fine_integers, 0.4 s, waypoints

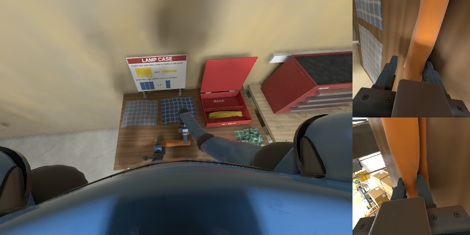R 338 -100 31, -71 0 -71, 71 -1 -71, 24. L 328 98 35, 70 0 -71, -71 0 -70, 54. Base. Head -6 63. Camera 93 -6 919, 45 -5 -89, -10 -99 0
33829,-10019,3070,-17670,-17499,7310,2439,32815,9765,3498,-17642,17637,-7169,5410,0,0,0,-1016,10979

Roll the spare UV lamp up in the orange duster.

33837,-10034,3077,-17645,-17499,7300,1653,33230,9688,3116,-17610,17601,-7255,3815,-2,-1,-1,-1023,10976
